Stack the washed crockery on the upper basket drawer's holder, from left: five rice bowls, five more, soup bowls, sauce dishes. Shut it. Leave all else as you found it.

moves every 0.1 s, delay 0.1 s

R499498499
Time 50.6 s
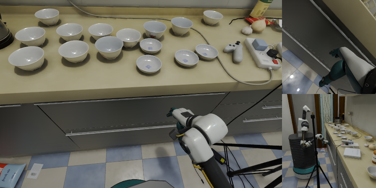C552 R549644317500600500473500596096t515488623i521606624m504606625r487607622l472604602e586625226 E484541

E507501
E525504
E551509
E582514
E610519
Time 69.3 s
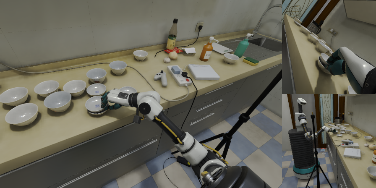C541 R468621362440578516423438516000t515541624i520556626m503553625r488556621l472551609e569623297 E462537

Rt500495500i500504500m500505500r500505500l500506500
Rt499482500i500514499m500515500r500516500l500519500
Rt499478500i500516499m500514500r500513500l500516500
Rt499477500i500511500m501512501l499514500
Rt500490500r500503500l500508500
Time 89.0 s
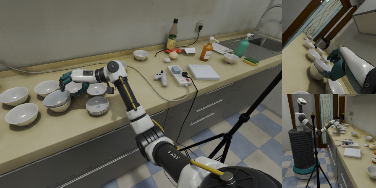C541 R432600367433574495428434481040t515519624i521574625m504574625r488575622l473577609e519613314 E462537

R521482511498507500500
R531493515496511500500
R537499517496513501500
R540500516496514501500
R540500512496513501500
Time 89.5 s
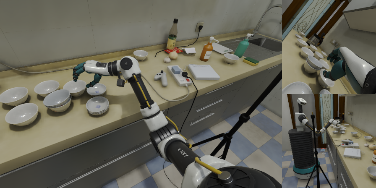C541 R449595375433574503426433500040t515519624i521574625m504574625r488575622l473577609e536613317 E462537

R540498508496512501500
R538497504497511501500
R524496501498507501500
R508497499
hold
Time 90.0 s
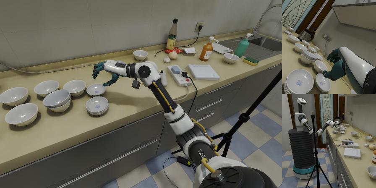C541 R463594379433573510428432514040t515519624i521574625m504574625r488575622l473577609e555612316 E462537

hold
hold
hold
R501498499
R501498499
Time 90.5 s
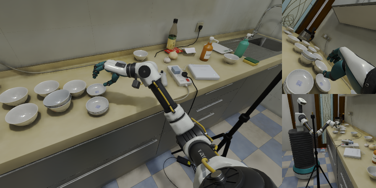C541 R463594379433573510428432514040t515519624i521574625m504574625r488575622l473577609e556612316 E462537

hold
hold
hold
B499499499
B496497497
B492494493
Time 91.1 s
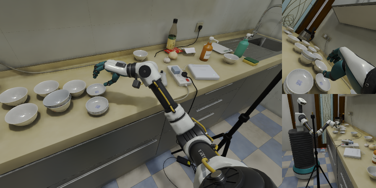C541 R464594379433574510428432514040t515519624i521574625m504574625r488575622l473577609e557612316 E462537

B488491489
B483488486
B479484482
B475482479
B472479476
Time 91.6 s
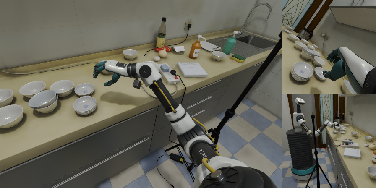C541 R464594379433574510428432514040t515519624i521574625m504574625r488575622l473577609e555612317 E462537

B469477474
B465474470
B462473468
B460472466
B459471465
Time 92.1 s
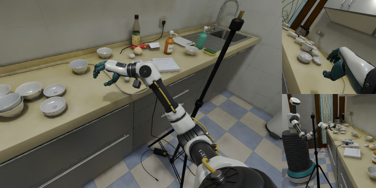C541 R464594378433573510428432514040t515519624i521574625m504574625r488575622l473577609e553612317 E462537

B457469464
B457469463
B456469463
B455468462
B456469463
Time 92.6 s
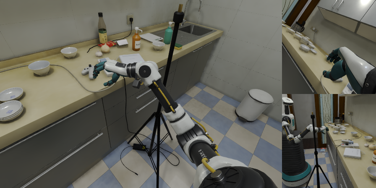C541 R463594378433574510428432514040t515519624i521574625m504574625r488575622l473577609e552612317 E462537

B457470464
B458470465
B461471466
B463473468
B465475470
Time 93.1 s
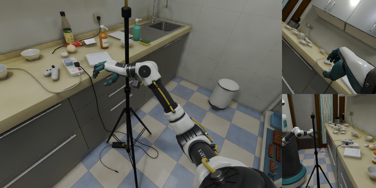C541 R463594379433573510428432514040t515519624i521574625m504574625r488575622l473577609e552612317 E462537

B468477473
B471479475
B475482479
B479484482
B483487485
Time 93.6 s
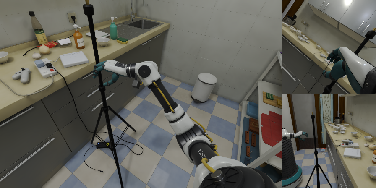C541 R463594379433573510428432514040t515519624i521574625m504574625r488575622l473577609e553612317 E462537

B487491489
R499499499 B492494493
B496497496
B499497499
B502495502
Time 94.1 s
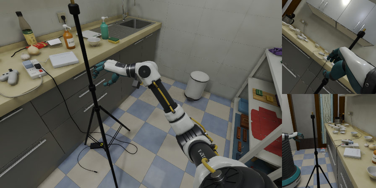C541 R463594379433573510428432514040t515519624i521574625m504574625r488575622l473577609e555612316 E462537

B504490505
B506484507
B507478509
B509474510
B511469512
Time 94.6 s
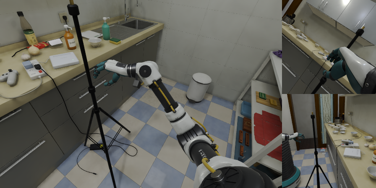C541 R464594379433574510428432514040t515519624i521574625m504574625r488575622l473577609e556612315 E462537

B513464514
B514460515
B516456517
B517452519
B519448521
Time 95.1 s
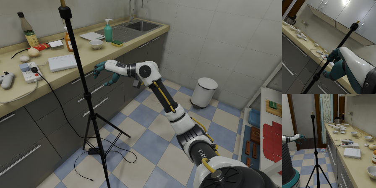C541 R464594379433574510428432514040t515519624i521574625m504574625r488575622l473577609e556612314 E462537

B520445522
B521441523
B522439524
B523435525
B524434525
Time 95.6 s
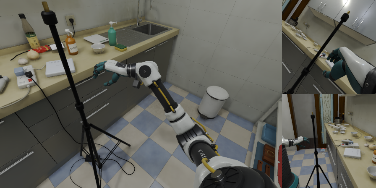C541 R463594379433573510428432514040t515519624i521574625m504574625r488575622l473577609e555612313 E462537

B525431527
B525431527
B526429528
B526429528
B527427529
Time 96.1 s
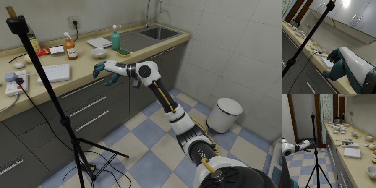C541 R463594379433573510428432514040t515519624i521574625m504574625r488575622l473577609e556612317 E462537

B526429528
B527427528
B526428528
B525431527
B525432527
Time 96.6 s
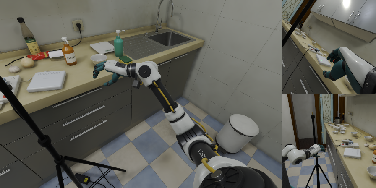C541 R463594379433573510428432514040t515519624i521574625m504574625r488575622l473577609e554612312 E462537

B525433526
B523435525
B523437525
B522441524
B521443522
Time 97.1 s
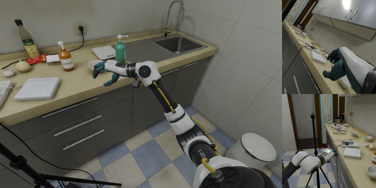C541 R463594379433573510428432514040t515519624i521574625m504574625r488575622l473577609e554612313 E462537

B519447521
B517451519
B516454518
B515458516
B513464514
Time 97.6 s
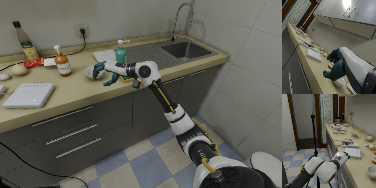C541 R463594378433573510428432514040t515519624i521574625m504574625r488575622l473577609e555612316 E462537

B511468513
B509473511
B508478509
B506482506
B504487504
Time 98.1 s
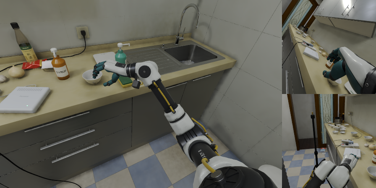C541 R463594378433573510428432514040t515519624i521574625m504574625r488575622l473577609e555612315 E462537

B502493503
hold
hold
hold
hold
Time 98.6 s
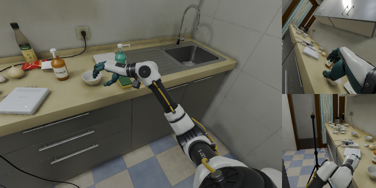C541 R463594378433574510428432514040t515519624i521574625m504574625r488575622l473577609e556612316 E462537

hold
R498500515500504501500
R495502530501509501500
R492505541501513501500
R490507544501514500500
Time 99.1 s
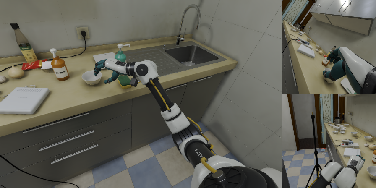C541 R462596390433573517431431521040t515519624i521574625m504574625r488575622l473577609e549612317 E462537

R487511544501514499500
R485514540501513498500
R484515530501510498500
R485514520501506498500
R489509510501504499500
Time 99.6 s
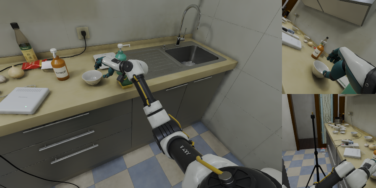C541 R455603408439574529434433533040t515519624i521574625m504574625r488575622l473577609e534611319 E462537

R495503503
hold
R500498499
hold
hold
hold
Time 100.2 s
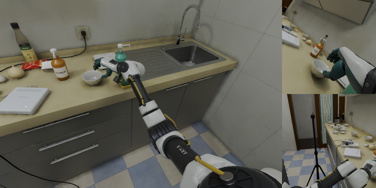C541 R454605410440574531434433535040t515519624i521574625m504574625r488575622l473577609e529610319 E462537

hold
R499498498
R499498498
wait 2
R497507500t500505500i500496500m500495500r500495500l500495500
R495516501
R493521502t500505500i500496500m500495500r500495500l500495500
R493521502t500504500i500496500m500495500r500495500l500495500
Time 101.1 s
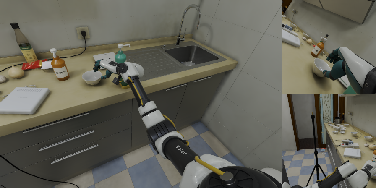C541 R452608411440574531434433535033t515522624i521571625m504571625r488572622l473573609e528610319 E462537

R494518502t500504500i500496500m500495500r500495500l500495500
R496515502t500504500i500496500m500495500r500495500l500495500
R497511501t500505500i500496500m500495500r500495500l500495500
R497508500500500499500t500505500i500496500m500495500r500495500l500495500
R498503499t500505500i500496500m500495500r500495500l500495500
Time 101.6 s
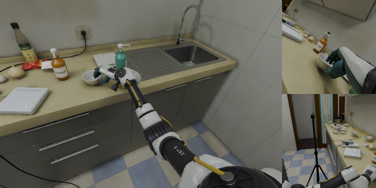C541 R450618413440574531434433535021t515528625i521565625m504564625r488564622l473566609e526610318 E462537

Rt500505500i500495500m500495500r500495500l500495500
Rt500505500i500495500m500495500r500495500l500495500
Rt500505500i500495500m500495500r500495500l500495500
Rt500505500i500495500m500495500r499500500l500495500
Rt500505500i500495500m500495500r500501500l500495500
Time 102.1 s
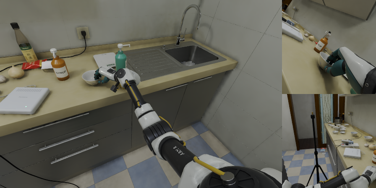C541 R449619413441575531434433535006t515536625i521558625m504556626r488557622l472558609e525610318 E462537

Rt499505500i500495500
Rt500507498i499496499m500498499r500499499l500496500
Rt502522490i499489495m500494496r500497499
Rt505535481i498482491m500490494r500496498
Rt505537478i498480489m501489493r501495498
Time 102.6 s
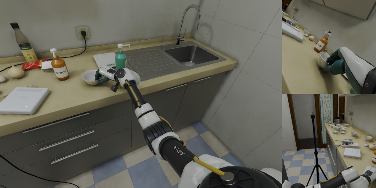C541 R449620413441575531434434535000t516541624i521555626m504553625r487557621l472551609e525610318 E462537

R500496498i499478489m501488493l500499500
R500492498t504534480i501477489m501488493r500498499
R500487498t502534480
R500479499m500488494
R501473498501500501500
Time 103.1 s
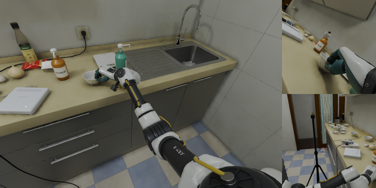C541 R449617413441575531434434535000t518544623i521556626m506552625r488555620l472550609e525610319 E462537

R508468496502499502500
R517467493504498503500t501532481
R527466486505496505500
R531468478506494505500
R529470468507491505500t500532481i499475487
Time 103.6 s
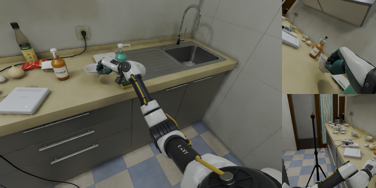C541 R456603410437571532436429530000t518544623i520556626m503552625r487555620l472550609e533610320 E462537

R523474460507489504500
R516480455505488502500
R511483452504487501500
R507487450503486501500
R505491449502486500500t499532482m502488493
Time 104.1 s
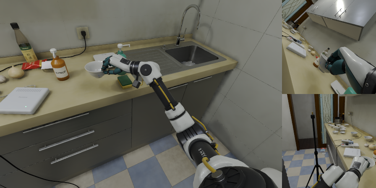C541 R467590388428564526436424508000t518544623i520556626m503551625r487555620l472550609e562609316 E462537

R503494448500486499500
R502495449500487498500
R501497449499487498500
R500499453498488498500
R500500470498492499500
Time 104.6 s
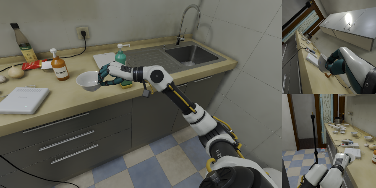C541 R468589364426566511433426494000t518543623i520556626m507552625r487555620l472550609e576604314 E462537

R499499489t497532482r501498500
R499498498500499500500
hold
hold
B499502499
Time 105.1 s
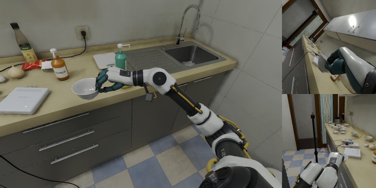C541 R468589356426567504433427490000t518543623i520556625m507552625r488555621l472550609e579602313 E462537

R499498499 B498506497
B496511495
B494515493
Rt496532482r500498499 B492520491
B491525489
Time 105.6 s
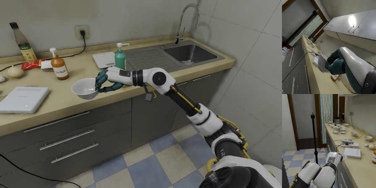C541 R468589356426567504433426491000t518543623i520556625m507552625r488555621l472550609e578603312 E462537

B490528487
B488532485
B486536483
B485540481
B484544479
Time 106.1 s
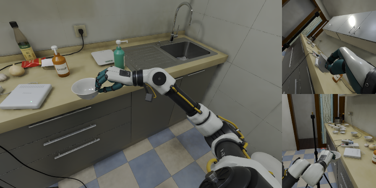C541 R468589356426567504433426491000t518543623i520556625m507552625r488554621l472550609e578603312 E462537

Rt495531482m498487492 B483548478
B481551477
B480554475
Ri499475487m502488493 B480556474
B479558473
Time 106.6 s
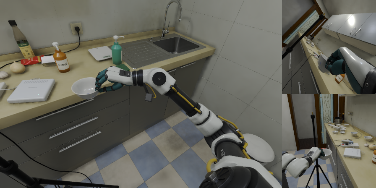C541 R468589356426567504433426491000t516543623i520556626m502551625r488555621l472550609e578603313 E462537

B478560472
B478561471
B477564470
B477565470
Rt495531483r500497499 B476566470
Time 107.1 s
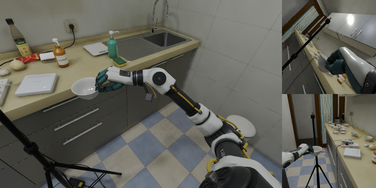C541 R468589356426567504433426491000t517543623i521556626m505552625r488555621l472550609e578603313 E462537

B476566470
B476567469
B477567469
B477565470
B477564470
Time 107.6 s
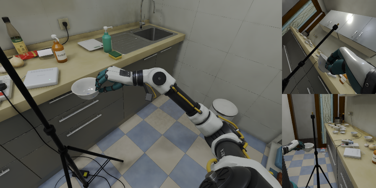C541 R468589356426567504433426490000t516543623i521555625m505552625r488555621l472550609e578603313 E462537

B477564470
B478561472
B478560472
B479558473
B480556474
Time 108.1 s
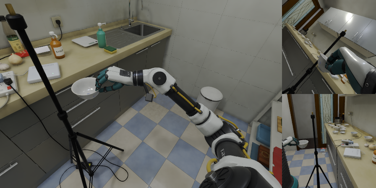C541 R468589357426567504433426490000t516543623i521555625m505552625r488555621l472550609e578602310 E462537

B481553475
B482550477
B483547478
Rt494531483r501496498 B484544480
B485540481
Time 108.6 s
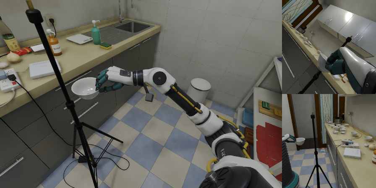C541 R468589357426567504433426490000t516543623i521555625m505552625r488555621l472550609e579602313 E462537

B486536483
B487533485
B489529487
B491524489
B493520491
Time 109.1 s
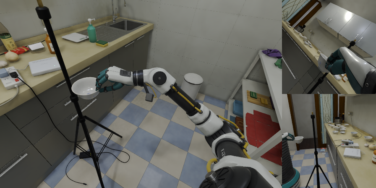C541 R468589357426567504433427490000t516543623i521555625m505552625r488555621l472550609e579602312 E462537

B494515493
B496511495
B498506497
hold
B502503502
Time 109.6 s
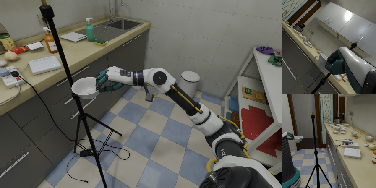C541 R468589357426567504433426490000t516543623i521555625m505552625r488555621l472550609e579602314 E462537

B505508504
B509514507
B513519509
R496498498 B516523512
B518528514
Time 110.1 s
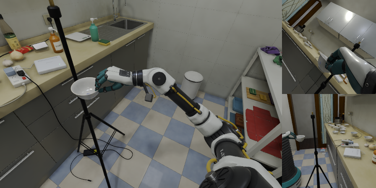C541 R468589356426567504433426490000t516543623i521555625m505552625r488555621l472550609e576603313 E462537

B521532517
B524537519
B526541521
B528545523
B531549525
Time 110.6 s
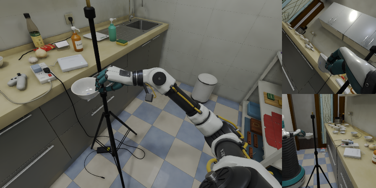C541 R468589356426567504433426491000t516543623i521555625m505552625r488555621l472550609e578603313 E462537

B533552526
B535555527
B536557529
B537559530
B538561531
